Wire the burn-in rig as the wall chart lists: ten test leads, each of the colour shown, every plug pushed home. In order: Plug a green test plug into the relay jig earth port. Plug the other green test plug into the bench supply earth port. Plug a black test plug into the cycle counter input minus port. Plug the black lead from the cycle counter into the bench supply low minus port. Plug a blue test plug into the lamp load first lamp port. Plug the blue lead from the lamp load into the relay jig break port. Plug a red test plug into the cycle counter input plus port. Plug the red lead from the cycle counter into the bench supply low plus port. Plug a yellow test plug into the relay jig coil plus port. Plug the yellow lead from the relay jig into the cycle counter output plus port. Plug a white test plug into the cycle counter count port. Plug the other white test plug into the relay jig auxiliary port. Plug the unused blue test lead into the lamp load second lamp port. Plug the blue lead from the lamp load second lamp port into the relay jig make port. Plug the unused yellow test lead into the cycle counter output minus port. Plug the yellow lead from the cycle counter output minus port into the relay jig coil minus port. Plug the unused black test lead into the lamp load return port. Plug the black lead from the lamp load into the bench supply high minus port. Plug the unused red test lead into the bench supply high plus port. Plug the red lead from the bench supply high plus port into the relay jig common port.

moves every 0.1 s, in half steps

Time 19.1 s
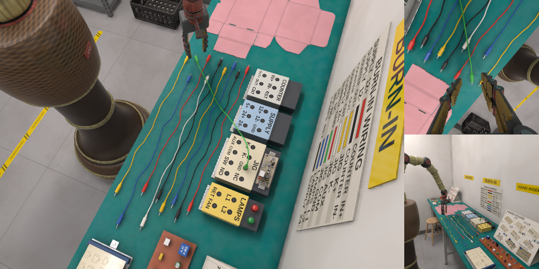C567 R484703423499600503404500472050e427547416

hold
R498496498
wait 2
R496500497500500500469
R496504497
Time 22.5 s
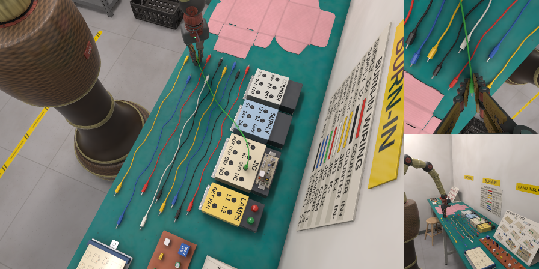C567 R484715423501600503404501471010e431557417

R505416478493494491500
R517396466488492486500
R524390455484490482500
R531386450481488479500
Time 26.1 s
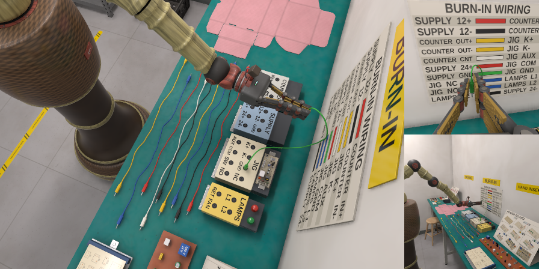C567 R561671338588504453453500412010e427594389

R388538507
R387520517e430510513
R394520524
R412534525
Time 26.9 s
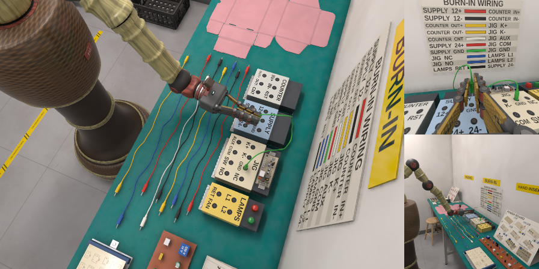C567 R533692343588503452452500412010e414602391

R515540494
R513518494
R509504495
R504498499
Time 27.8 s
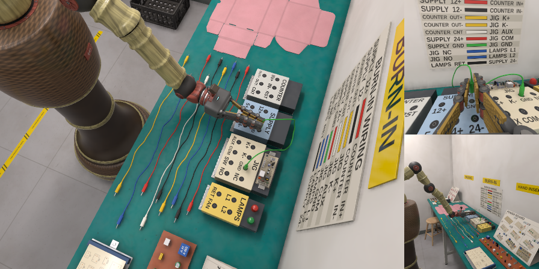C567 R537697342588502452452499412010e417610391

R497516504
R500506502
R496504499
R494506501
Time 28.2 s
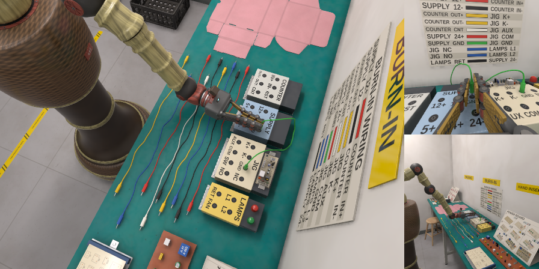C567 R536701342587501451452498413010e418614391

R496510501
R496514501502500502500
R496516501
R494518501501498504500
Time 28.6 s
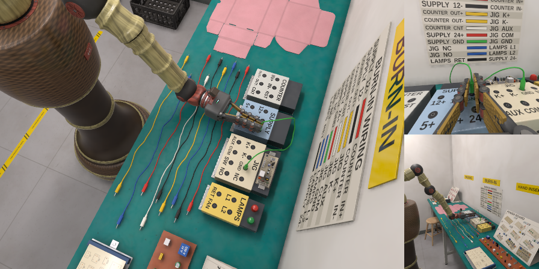C567 R536702342587501451451499413010e418615391

R494518501503498506500
R494520501
R492522503
R492520503
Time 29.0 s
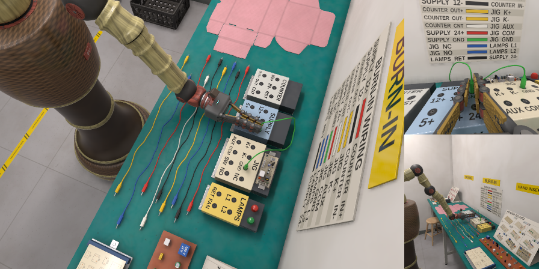C567 R537704342588502452452499412010e418617390

R494512501
R494508501502500502500
R496502501500500500500
R496498499500500500500
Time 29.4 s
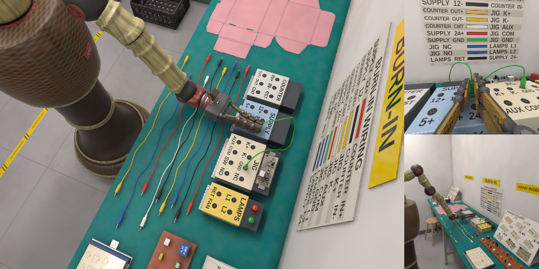C567 R537704342588501452452498412010e418617390

R498498500500500500500
hold
hold
R498496500500500500510
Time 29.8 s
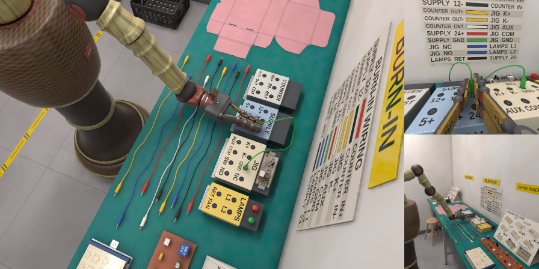C567 R536704342588501452452498412010e418617390

R498496500500500500509
Re477530507
hold
hold
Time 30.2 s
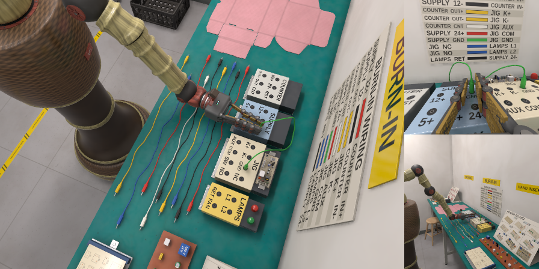C567 R537704342588501452452498412019e417617391

R496496501
hold
hold
hold
R492494503e479518507
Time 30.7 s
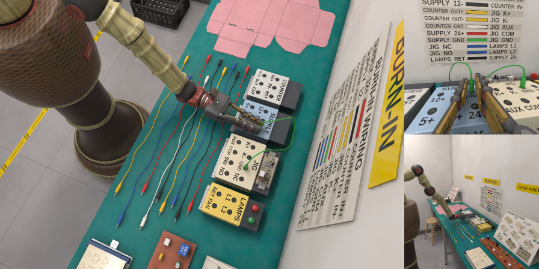C567 R536704342588501452452498412019e417617391

R483490508e472516510
R470478516
R461462521
R454458530506498501500
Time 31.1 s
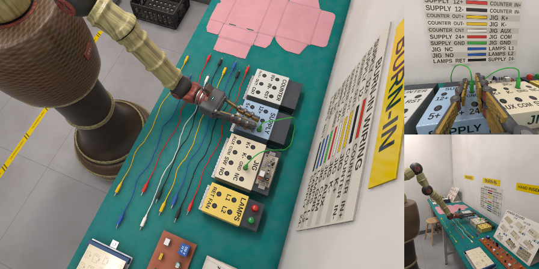C567 R531700345588502452452498412019e411614393

R455452534510500501500
R462452541518502504500
R469460548527502508500
R474466557537504513500
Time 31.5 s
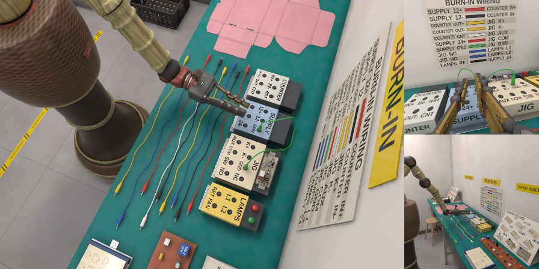C567 R522691354588511453452508413019e410593397

R479472566546508516500
R480480574552512517500
R479488580554516519500
R479494582552522521500
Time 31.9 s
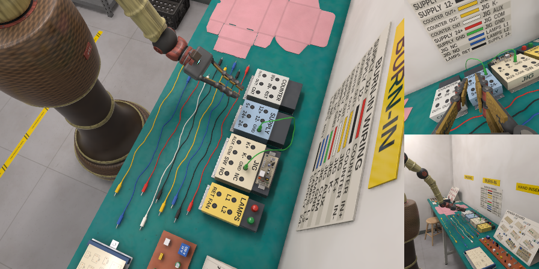C567 R518688369581538455443532424019e409571405

R481500582549528523500
R479508584547530522500
R481510584547532522500
R479510580547532524500
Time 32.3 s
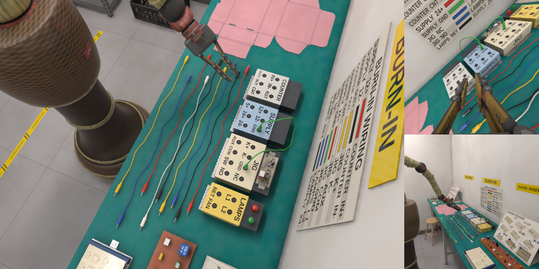C567 R514690387564565458424543452019e412558413

R480510578547532524500
R480512574545530524500
R481514564543530524500
R485514556540530521500
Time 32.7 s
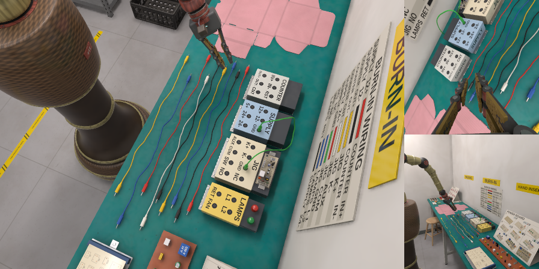C567 R510693403543586471410540485019e423547417

R486516545534526521500
R488516533528522520500
R489518525524520517500
R489520521522520517500
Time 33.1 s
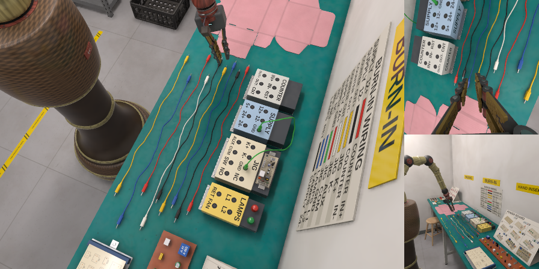C567 R508697411527595483404528508019e436541418

R489522519522522519500
R489524519521522521500
R489526521522522519500
R489528521520522519500
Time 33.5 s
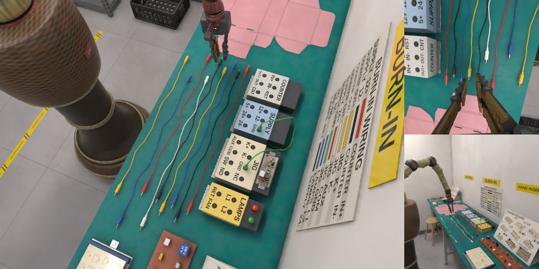C567 R507703415511599495404512526019e444544416

R491526519518518518500
R494520511513512512500
R496512503507506507500
R496504499
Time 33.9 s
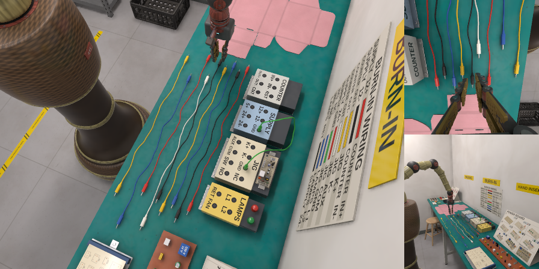C567 R506708418501600503407500536019e448551414

R498498500
hold
hold
R498508498
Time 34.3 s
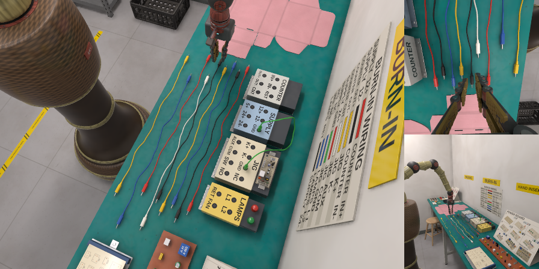C567 R506708419501600503407500536019e448551414

R498522498
R496534497
R496540499500500498500
R496534499
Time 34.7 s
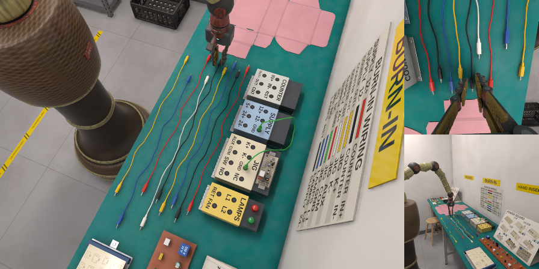C567 R506715419501600503407500536019e450557414

R496522499
R498510498
R496506497
hold
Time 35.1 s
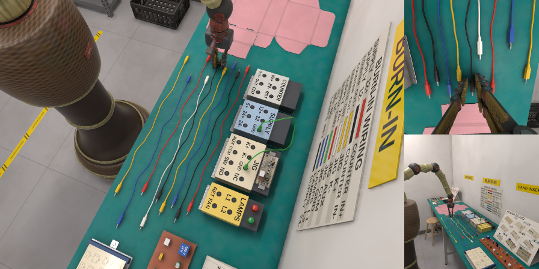C567 R506718419502600503407500536019e450560414

R496502497500500500481
hold
hold
hold
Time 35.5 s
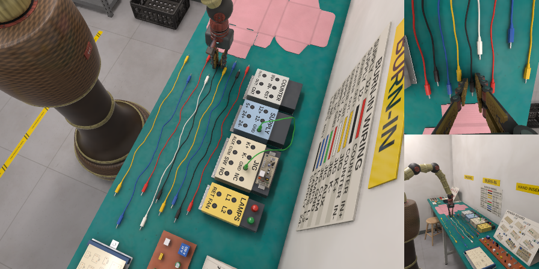C567 R506719419501600503407500536017e450560414

hold
hold
hold
hold
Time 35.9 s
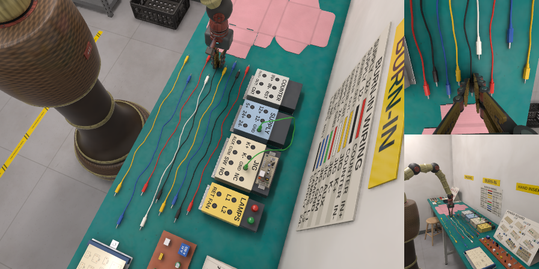C567 R506719419501600503407500536010e450560414

hold
hold
R500488498498500498500
R502474500497498496500
R503454510495490491500
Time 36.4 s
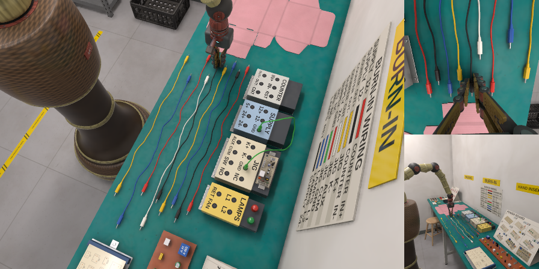C567 R506717419503600502407502536010e450558415

R505438521490484485500
R514428532483478478500
R519428541479472475500
R525434554477468473500
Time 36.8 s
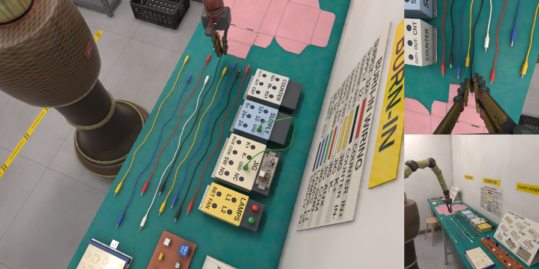C567 R509703425518598493404519519010e443545423

R530442562477466473500
R536448563476464471500
R541450558474462468500
R544454534472462468500
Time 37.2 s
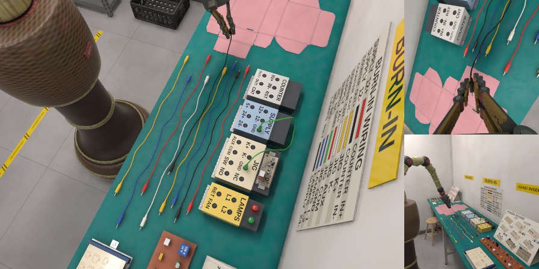C567 R517693439541590484409539489010e432543434

R549458496466462467500
R552466454462462469500
R555472418458466468500
R554474398454468468500
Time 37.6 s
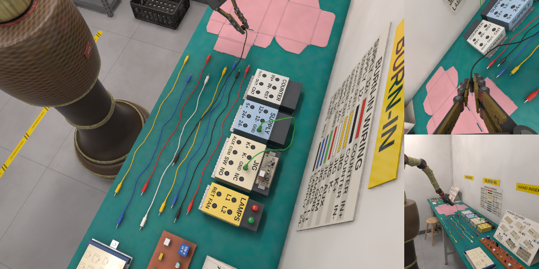C567 R528685432564573476426549454010e423551432

R552476394450470469500
R548478393447474471500
R544482393445478471500
R538488394443480470500
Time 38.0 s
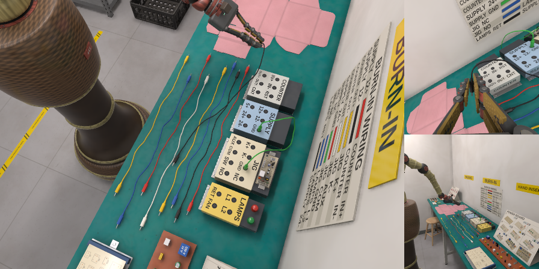C567 R539681410582547468448539424010e422564423

R530494397443484472500
R522508408445488475500
R518524424449492477500
R516542440456496480500
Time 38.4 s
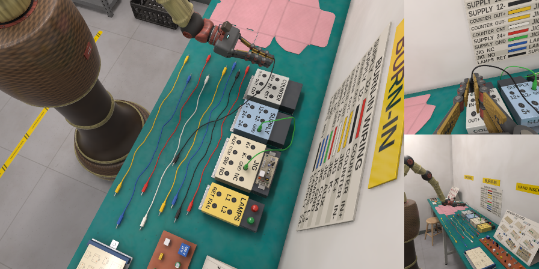C567 R546683392592517464462514409010e427583414

R518554456466498483500
R518554468477500489500
R517544478488500496500
R514528484
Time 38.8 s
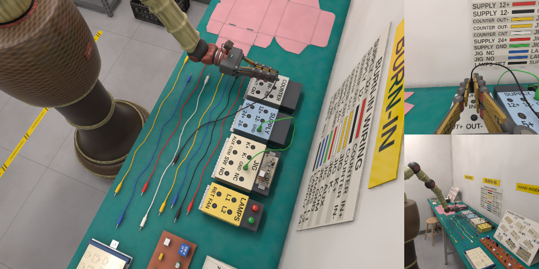C567 R551695386593503463463501407010e431603411

R510514485
R506504489500502500500
R501500494
hold
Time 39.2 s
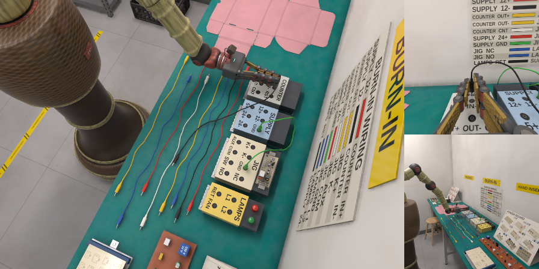C567 R553697384593503463463500407010e432607410

hold
hold
hold
hold
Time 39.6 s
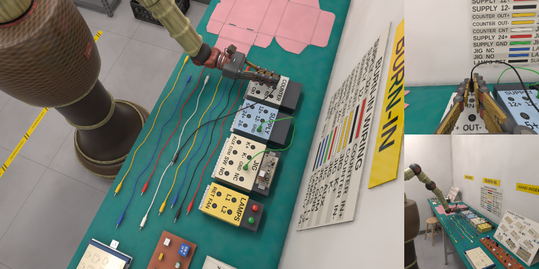C567 R553697384593503463463500407010e432607410

hold
R498506500498500500500
R498514500496500499500
R498516500
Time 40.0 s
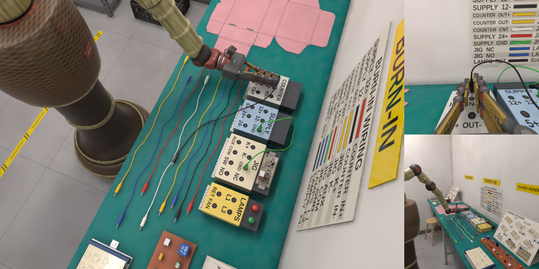C567 R553699384593503463463499407010e432609410

R498508500
R496504499
R496504499
R496508497
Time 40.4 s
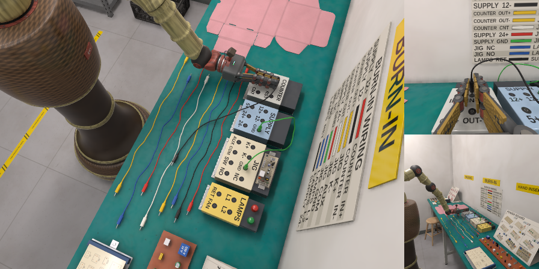C567 R553701385593502463463499407010e432611410

R496514497500500502500
R496516499501500504500
R494516499501500504500
R494518499503500506500
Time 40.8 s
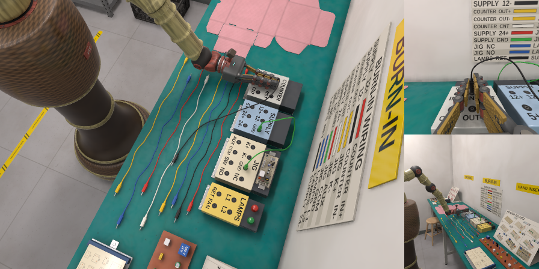C567 R553703385593503462462498407010e432613410

R492522499
R492522499
R492520499
R492512499
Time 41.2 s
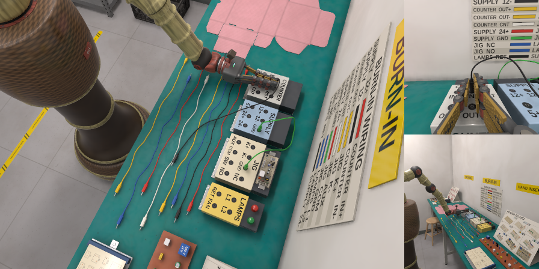C567 R553704385593503462462498407010e432614410

R494508499500498502500
R496504497500498500500
R496498497500500500500
hold
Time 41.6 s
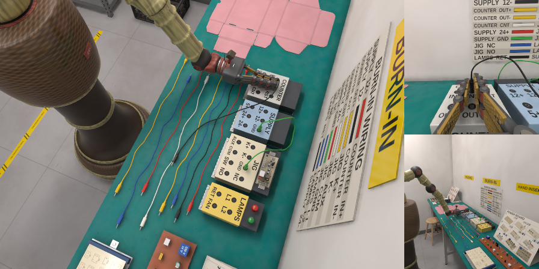C567 R553704385593502463463498407010e432614410

hold
R496498497500500500510
R498498498500500500509
hold
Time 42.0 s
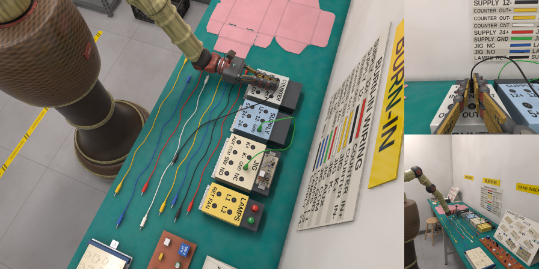C567 R553704385593502463463498407010e432614410

hold
hold
hold
hold
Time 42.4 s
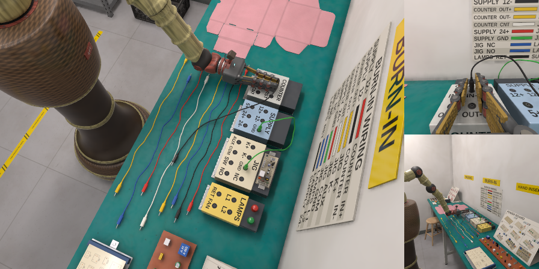C567 R554704384593502463463498407019e432614410

hold
hold
hold
R490494501
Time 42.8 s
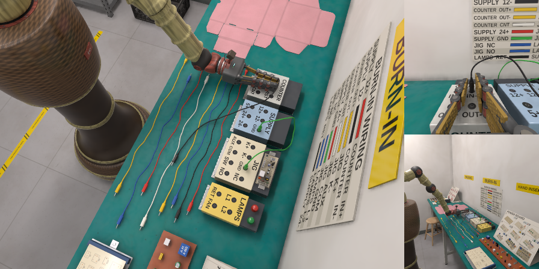C567 R553704385593502463463498407019e432614410

R481490506
R466476512
R452464514502500500500
R440448510512502498500
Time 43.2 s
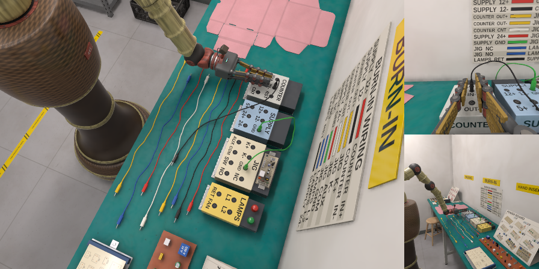C567 R545699387593503463463499407019e430607412

R435444502527502497500
R438450484547506496500
R440462466566512492500
R444474452580518492500
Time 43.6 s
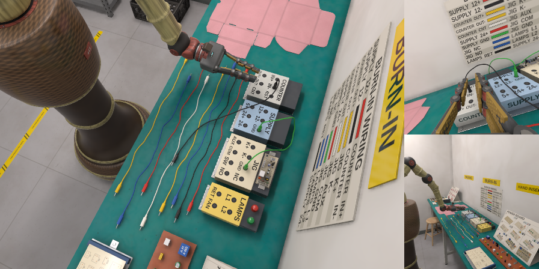C567 R532690384591515461459536416019e424588411

R445482446588522491500
R445484442588528489500
R443488442586534491500
R443490442582542491500
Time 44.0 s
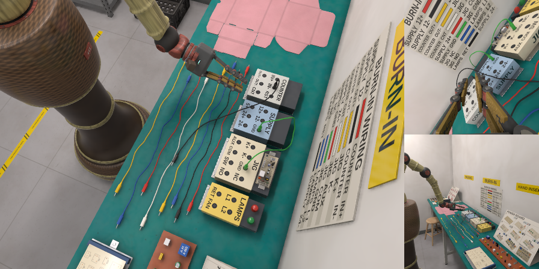C567 R519687370583537458450582472019e416568404

R441494440578550492500
R440500438570560491500
R441502440564566490500
R439506440556570487500
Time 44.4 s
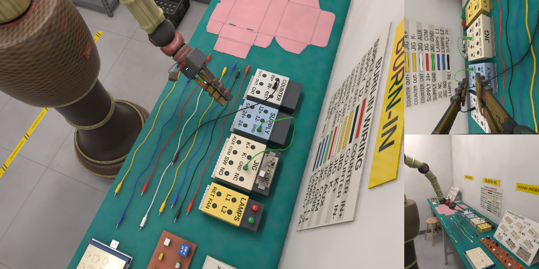C567 R508688359568552448456585528019e413561402

R439504440551574482500
R437506441551576480500
R441504442551574478500
R441506442555574477500
